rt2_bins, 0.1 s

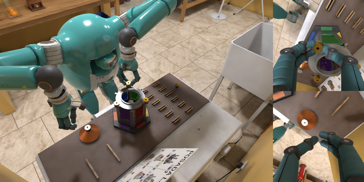R 413 -315 202, 0 0 -100, 70 -71 0, 2, tips 0 -9 145, 12 9 147, -12 11 146. L 368 -6 188, 0 -2 -100, 90 44 -1, 14, tips 0 17 145, 12 -15 146, -12 -14 146. Base. Camera 847 -362 777, -51 44 -74, 65 76 0

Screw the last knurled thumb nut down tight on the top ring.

0 128 128 128 128 128 128 255 128 128 128 128 127 128 128 127 128 128 128 128 129 127 83 254 128 128 128 128 128 128 128 128 128 128 128 128
